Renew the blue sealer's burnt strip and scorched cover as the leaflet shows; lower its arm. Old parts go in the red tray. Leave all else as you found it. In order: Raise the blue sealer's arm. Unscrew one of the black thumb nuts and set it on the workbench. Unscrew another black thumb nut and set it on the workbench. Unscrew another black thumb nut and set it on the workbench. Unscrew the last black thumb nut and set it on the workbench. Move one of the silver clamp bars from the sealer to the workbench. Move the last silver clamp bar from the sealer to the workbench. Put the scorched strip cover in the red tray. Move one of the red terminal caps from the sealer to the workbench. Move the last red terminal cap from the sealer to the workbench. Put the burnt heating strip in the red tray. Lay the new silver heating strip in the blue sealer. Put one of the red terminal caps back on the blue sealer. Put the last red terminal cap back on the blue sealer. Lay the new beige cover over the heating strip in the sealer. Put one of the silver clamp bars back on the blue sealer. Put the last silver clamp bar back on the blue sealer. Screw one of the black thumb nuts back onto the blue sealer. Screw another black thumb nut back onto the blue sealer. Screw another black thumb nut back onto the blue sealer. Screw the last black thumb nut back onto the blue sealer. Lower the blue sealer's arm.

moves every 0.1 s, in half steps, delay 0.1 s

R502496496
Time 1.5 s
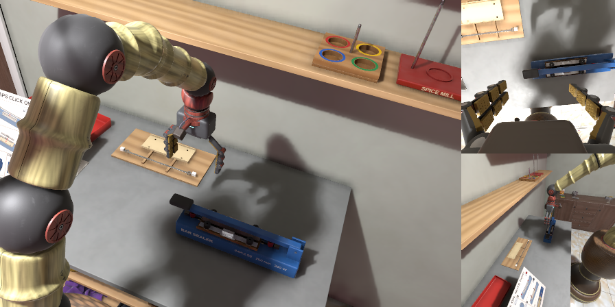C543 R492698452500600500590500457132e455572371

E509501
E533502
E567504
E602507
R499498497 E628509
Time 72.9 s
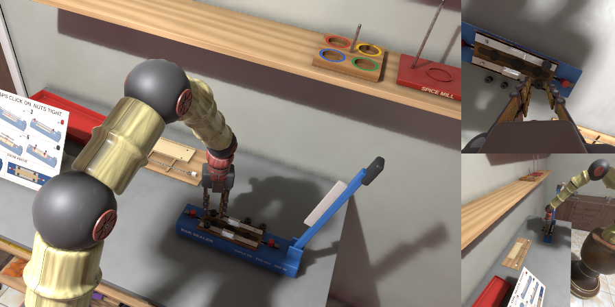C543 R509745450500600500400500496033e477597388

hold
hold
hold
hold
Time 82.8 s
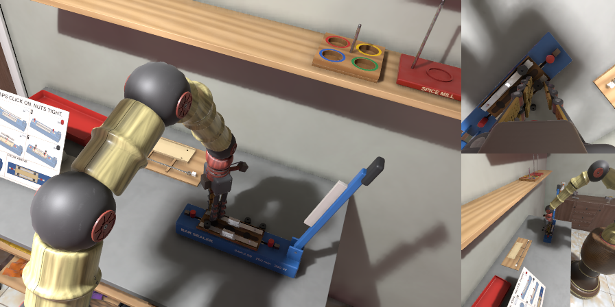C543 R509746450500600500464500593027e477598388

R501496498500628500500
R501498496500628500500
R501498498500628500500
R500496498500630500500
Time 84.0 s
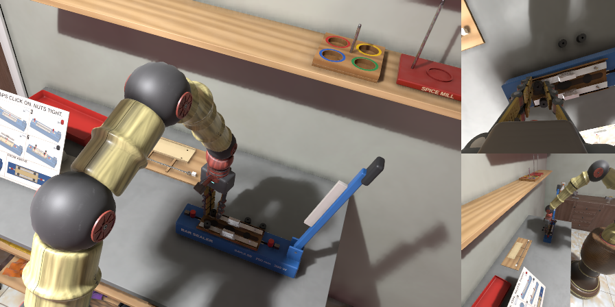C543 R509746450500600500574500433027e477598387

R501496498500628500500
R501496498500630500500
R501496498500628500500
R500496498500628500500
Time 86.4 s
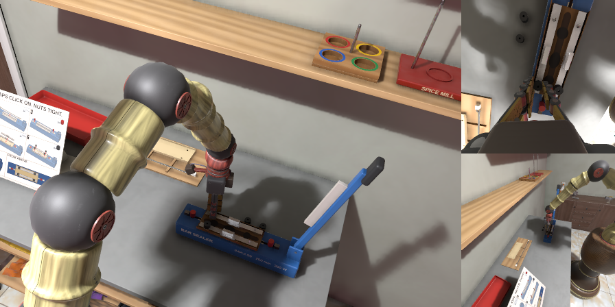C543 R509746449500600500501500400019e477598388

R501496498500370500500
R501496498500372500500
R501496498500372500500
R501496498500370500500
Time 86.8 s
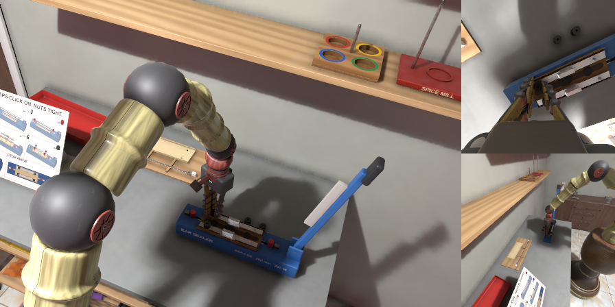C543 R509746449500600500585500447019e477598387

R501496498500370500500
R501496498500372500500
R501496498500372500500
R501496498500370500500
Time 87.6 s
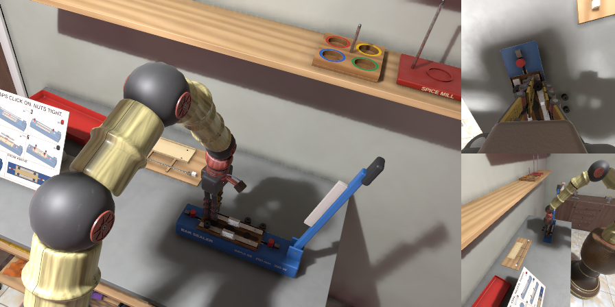C543 R509746450500600500544500590019e477598387

R501496498500372500510
R501496498500384500508
R501496498500400500500
R501496498500438500500
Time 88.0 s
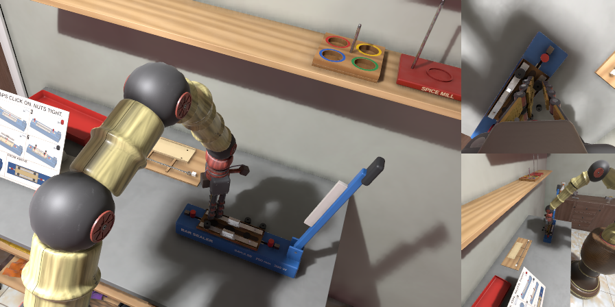C543 R509746450500600500456500590022e477598387

R501496498500474500500
hold
hold
R499498496
hold
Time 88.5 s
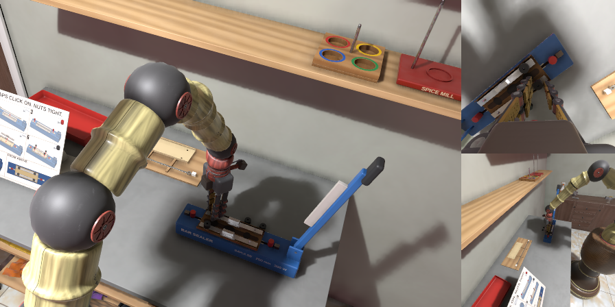C543 R509745450500600500446500584027e477598387

hold
hold
R500496498500550500500
R500496498500600500500
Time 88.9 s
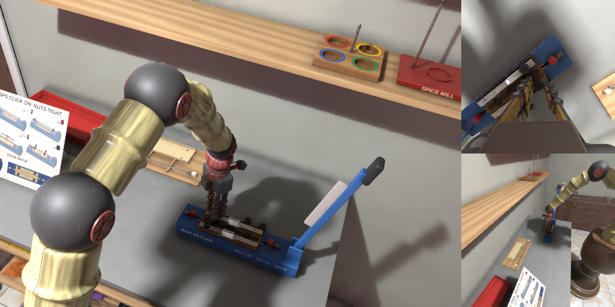C543 R509746450500600500455500589027e477598387

R501496498500628500500
R501496498500628500500
R501498498500628500500
R500498498500628500500
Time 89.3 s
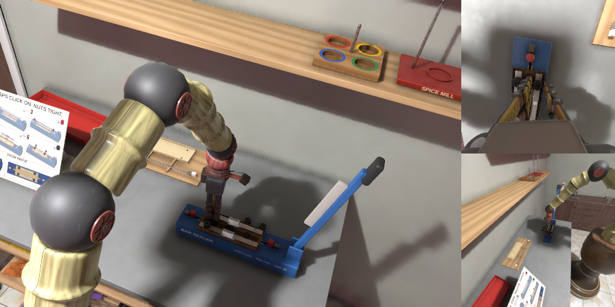C543 R509745450500600500530500596027e477598387

R500498498500630500500
R500496498500630500500
R501496496500630500500
R501496496500628500500
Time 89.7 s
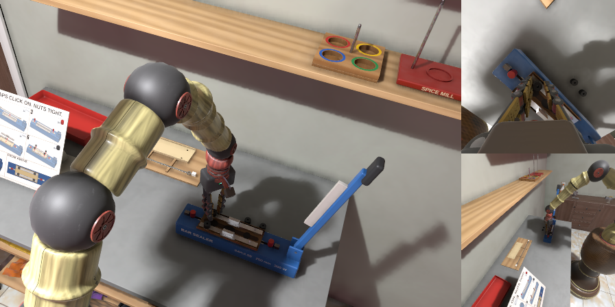C543 R509746450500600500597500526027e477598387

R501496498500628500500
R500496498500628500500
R500498498500630500500
R500498498500630500500
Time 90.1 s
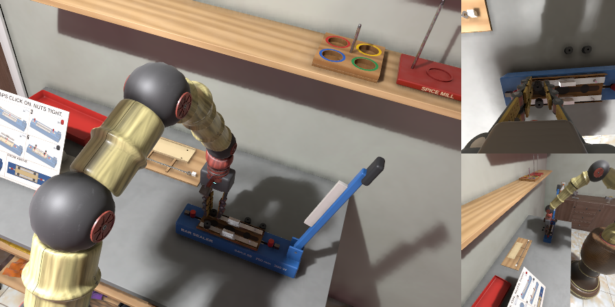C543 R509745450500600500587500451027e477598387

R500496498500628500500
R501496498500628500500
R501496496500628500500
R501498496500630500500
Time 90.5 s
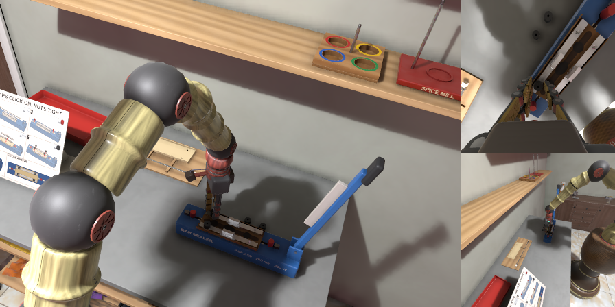C543 R509746450500600500516500401027e477598387

R500496498502630500500
R500496498502628500482
R500496498500616500500
R500498498500598500500
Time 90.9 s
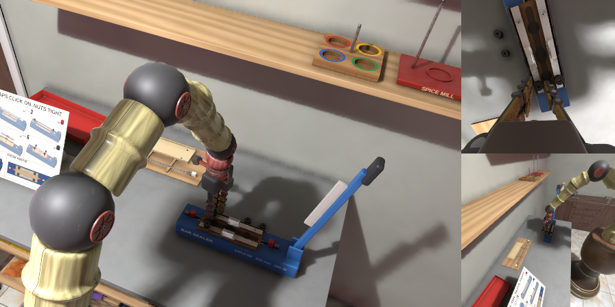C543 R509745450500600500434500425027e477598387

R500498498500562500500
hold
hold
hold
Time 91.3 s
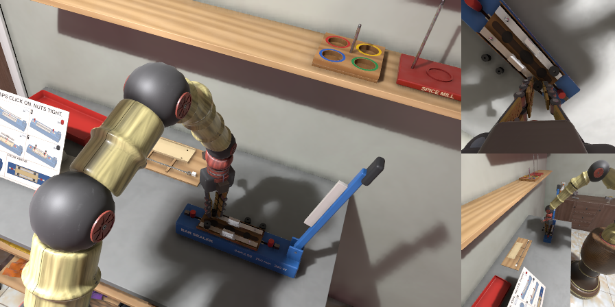C543 R509746449500600500411500454020e477598387

hold
hold
R504496499500450500500
R504496499500402500500
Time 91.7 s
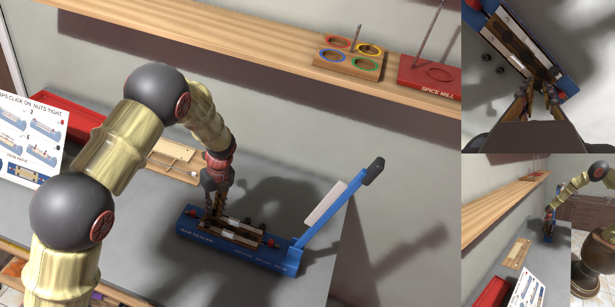C543 R509746449500600500412500452019e477598387

R504496499502372500500
R502496500502370500500
R502496500500370500500
R502496500500370500500
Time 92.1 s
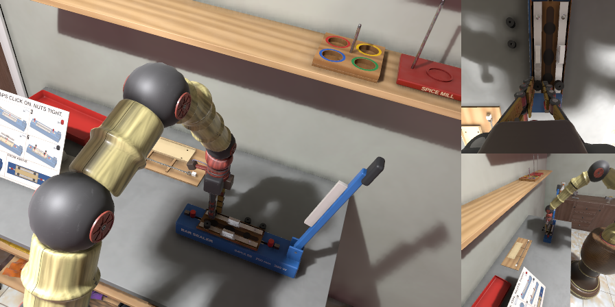C543 R509746449500600500489500401019e477598387

R502496500500370500500
R502496500500368500500
R502496500500368500500
R502496500500370500500
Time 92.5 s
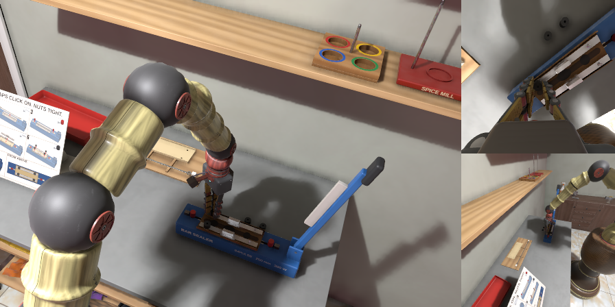C543 R509746449500600500571500429019e477598387

R502496500500370502500
R502496500500370502500
R501496498500368500500
R500496498500370500500
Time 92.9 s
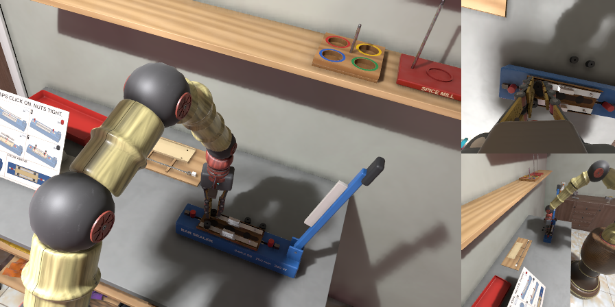C543 R509746449500600500600500499019e477598387

R500496498500370500500
R501496498500370500500
R501496498500370500500
R501496498500372500500
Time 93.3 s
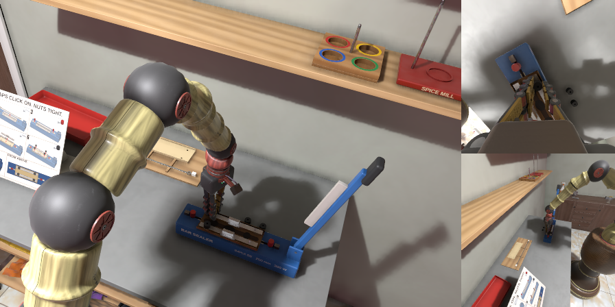C543 R509746450500600500563500578019e477598387

R501496498500372500500
R501496498500372502500
R501496498500382500500
R501496498500400500500
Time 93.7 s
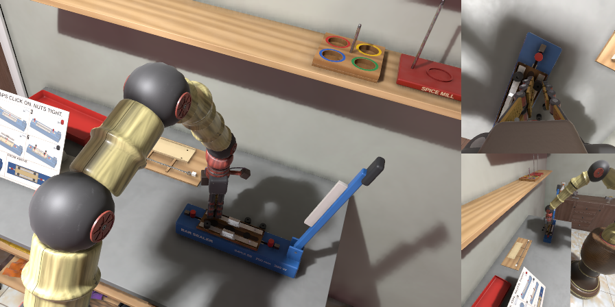C543 R509745450500600500480500598019e477598387

R501494498502438500500
R501490498
R501490498500496500500
hold
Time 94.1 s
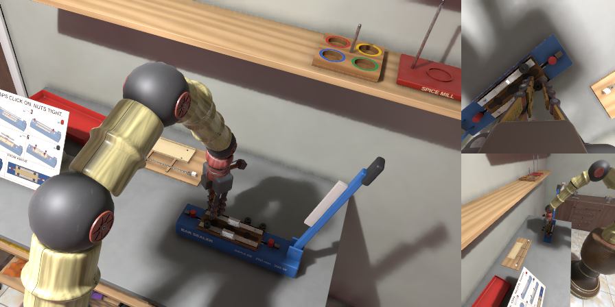C543 R509745450500600500446500584019e477597387

hold
Re508494515
hold
hold
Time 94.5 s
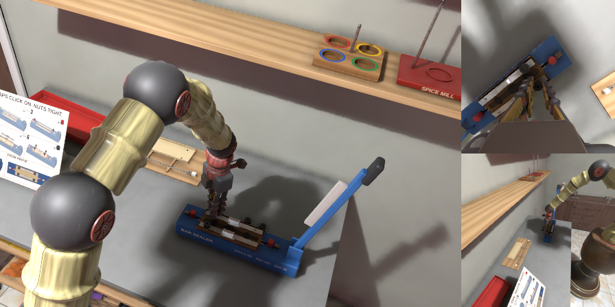C543 R509744450500600500446500584019e477597387

hold
R501484496
R501470498502506500500
R503466505502532500500
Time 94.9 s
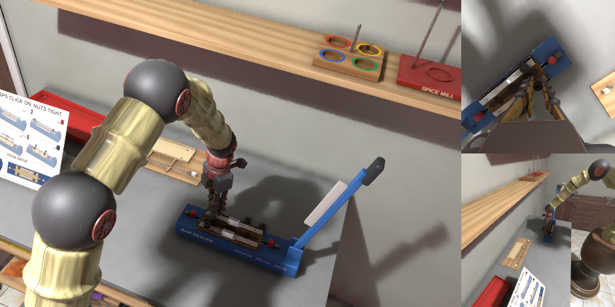C543 R509743450500600500446500584019e477596387

R503476514500562500500
R505488521498592500500
R508494527500610500500
R508496527500620500500
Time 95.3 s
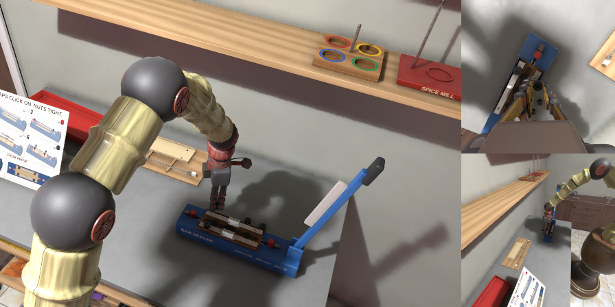C543 R510739454500600500501500600019e476596387

R508496525500620500500
R506498525500620500500
R508496527502620500500
R508498527502622500500
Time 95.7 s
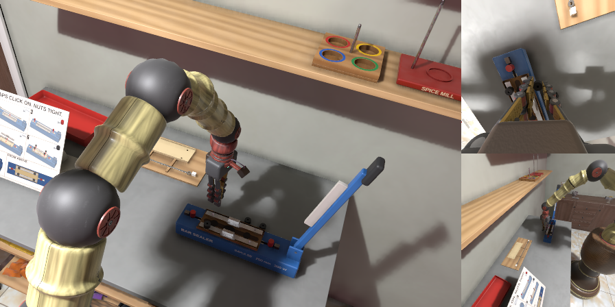C543 R512739459500600500575500567019e477598391

R508496527502622500500
R508506527500620500500
R508520525500616500500
R507554521500598500500
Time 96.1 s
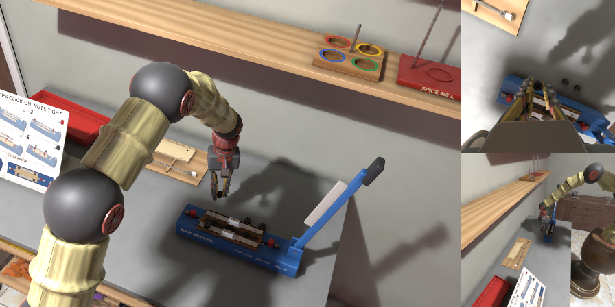C543 R513740465500600500600500500019e478601393

R503586514502574500500
R501602506502542500500
R500594502502516500510
R500564498502502500509
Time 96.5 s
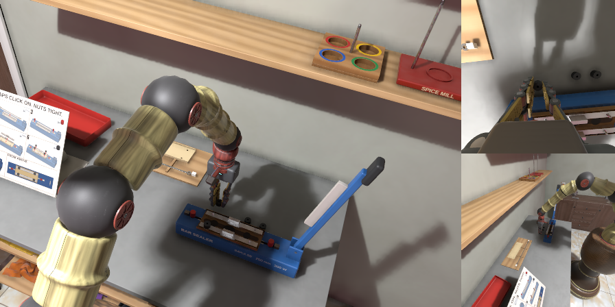C543 R514760468500600499590500456019e482615402

R499536496
R501512496
hold
hold
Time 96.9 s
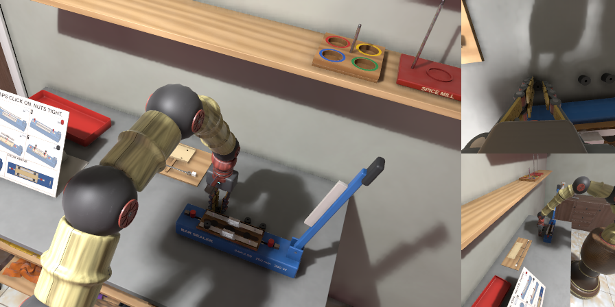C543 R514765468500600500590500457023e482618403

hold
hold
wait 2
R500480498
R500458498
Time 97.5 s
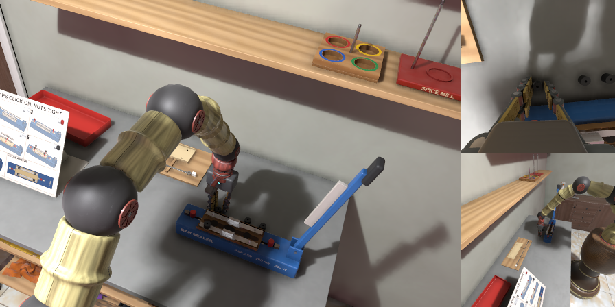C543 R514765468500600500590500457028e482618403

R500420498500502500500
R499394494500510500505
R496388484500538500500
R493408469500572500500
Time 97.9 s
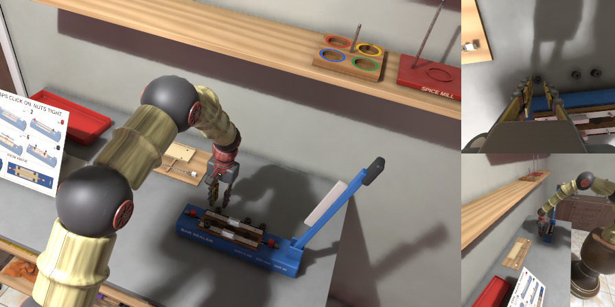C543 R514749467500600501588500452028e479606396

R490444457499600502500
R489472453499614502500
R488492449499620502500
R488496449498622500500
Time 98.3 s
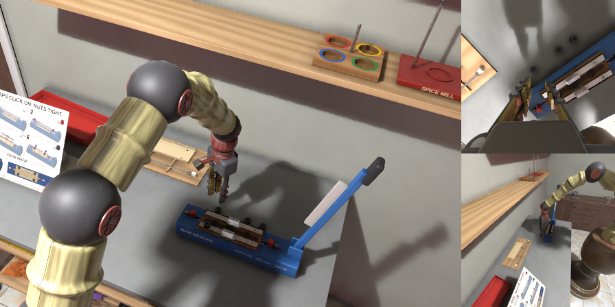C543 R511739459500600500537500407033e477597389

R486498450500622500500
R486496450500622500500
R486496450500622500500
R486496450498622500500
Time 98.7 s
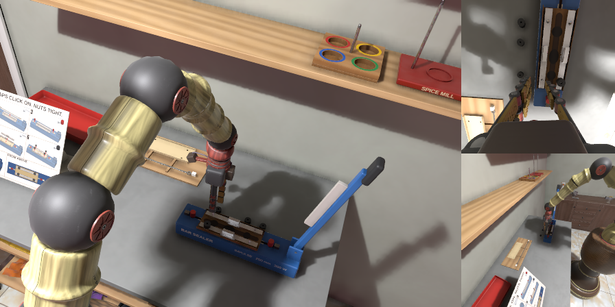C543 R509739450500600501455501411033e475593384

R486496452500622500500
R486498452500618500500
R488498460500598500500
R491496469498572500500
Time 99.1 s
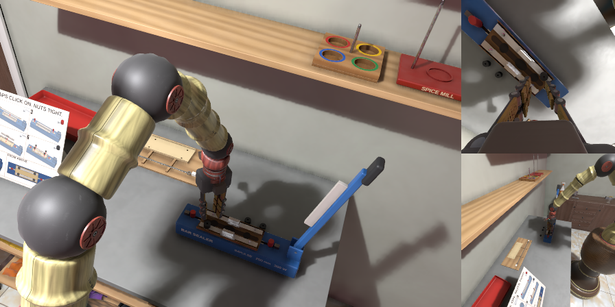C543 R506739440500600500404501472033e474590379

R496496484500540500500
R498498492500516500500
hold
hold
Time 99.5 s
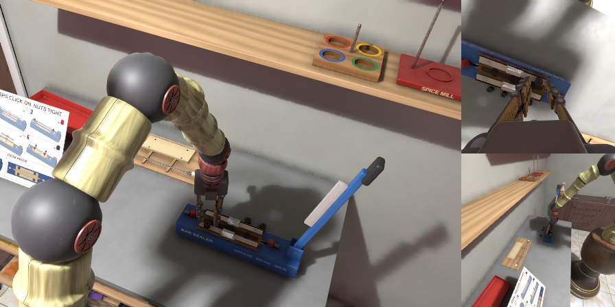C543 R505739438500600500400500497033e473589379

hold
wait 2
R500510498
R500522498500500502476
R500532498
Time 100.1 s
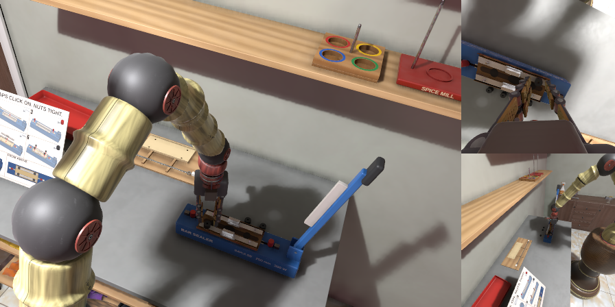C543 R505742438500600500400500497033e474590380

R501528498500500500500
R499518496
R500504498
hold
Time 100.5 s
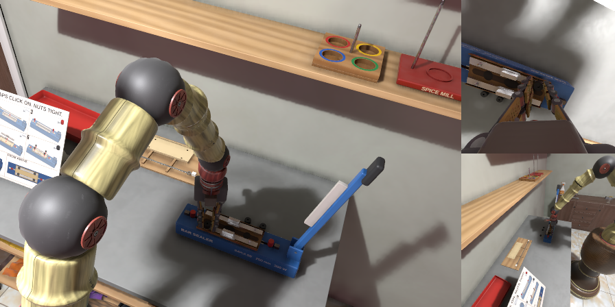C543 R505746438500600500400500497021e475593382

hold
hold
hold
R501496498500450500500
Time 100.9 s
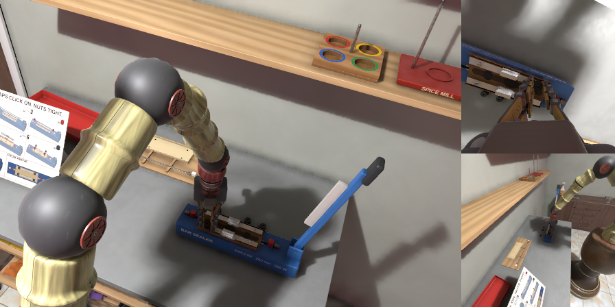C543 R505746438500600500400500497019e475593382

R501496498500402500500
R501496498500372500500
R501496498500372500500
R501496498500370502500
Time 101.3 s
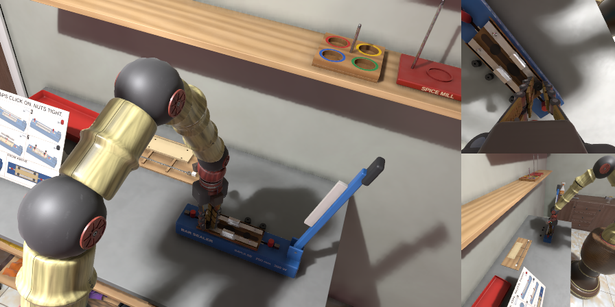C543 R504746438500600500430500429019e475593382

R501496498500372502500
R501496498500372502500
R501496498500372500500
R501496498500370500500
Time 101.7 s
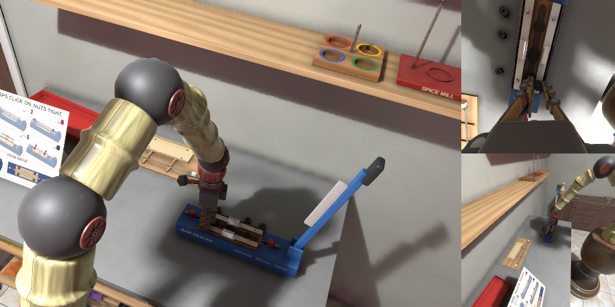C543 R505746438500600500511500401019e475593382

R501496498500370500500
R501496498500370500500
R501496498500372500500
R501496498500372500500
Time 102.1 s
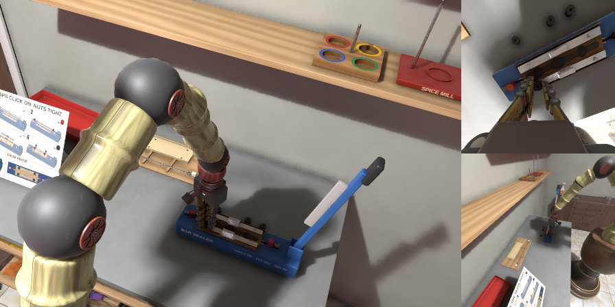C543 R505746438500600500578500437019e475593382

R501496498500372500500
R501496498500370500500
R501496498500370502500
R501496498500370502500
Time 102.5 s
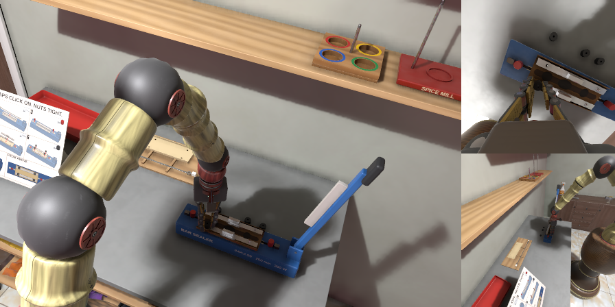C543 R505746438500600500598500521019e475593382

R501496498500372500500
R501496498500372500500
R501496498500372500500
R501496498500370500500
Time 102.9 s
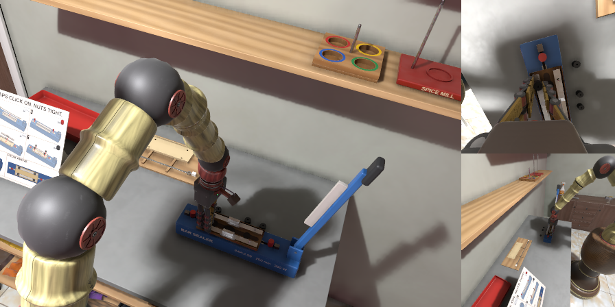C543 R505746438500600500535500594019e475593382

R501496498500372500510
R501496498500382500508
R501496498500400500500
R501496498500438500500
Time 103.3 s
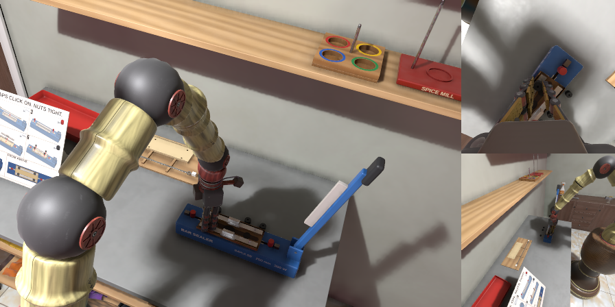C543 R505746438500600500456500590022e475593382

hold
hold
hold
hold
hold
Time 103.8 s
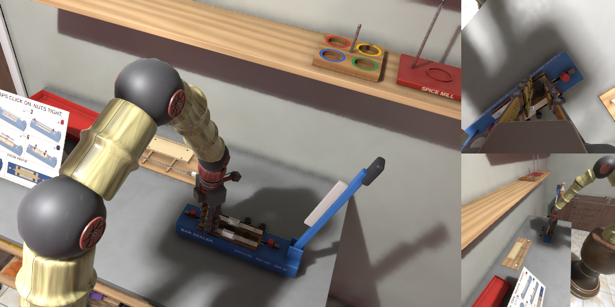C543 R505746438500600500447500585027e475593382

R500496498500550500500
R500496498500598500500
R500496498500626500500
R501498498502628500500
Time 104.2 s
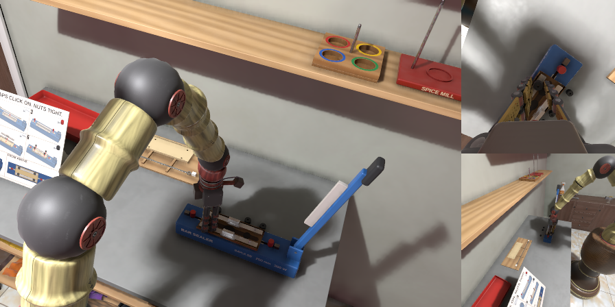C543 R505746438500600500486500599027e475593382

R501498498502630500500
R501498498500630500500
R500496498500628500500
R500496498500628500500
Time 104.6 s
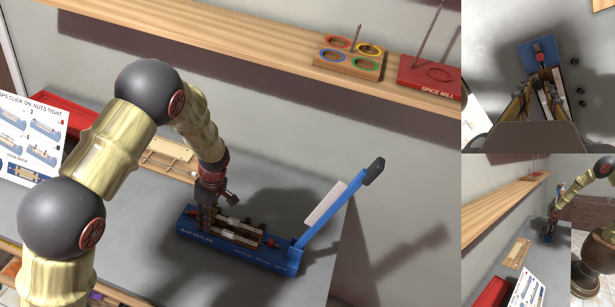C543 R505746438500600500569500573027e475593382

R499496496500628500500
R501498496500630500500
R501498498500630500500
R500498498500628500500
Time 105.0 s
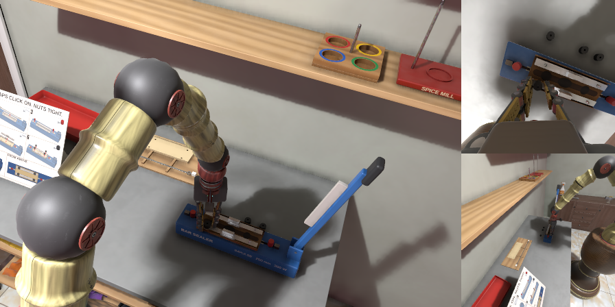C543 R505746438500600500600500492027e475593382

R500496498500628502500
R500496498500628500500
R501496498500630500500
R500498498500628500500
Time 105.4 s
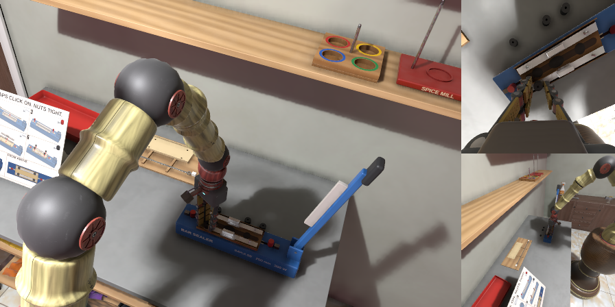C543 R505746438500600500557500418027e475593382

R501498498500628500500
R501496498500628500500
R501496498500630500500
R500496498500630500500
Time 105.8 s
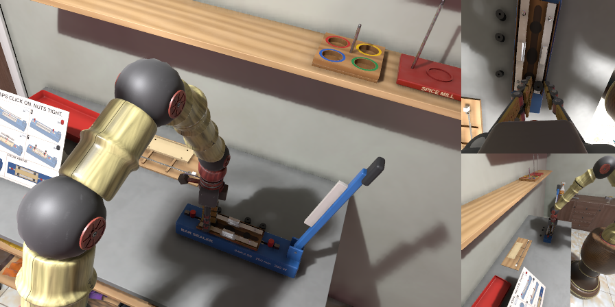C543 R505746438500600500472500404027e475593382

R500498498500628500500
R500496498500626500482
R499496496500618500500
R499496496500600498500
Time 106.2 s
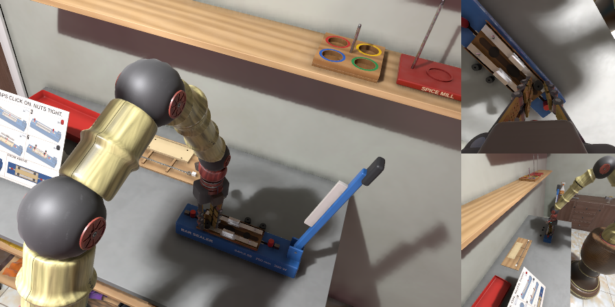C543 R505746438499600500408499461027e475593382

R501498498500562498500
hold
hold
hold
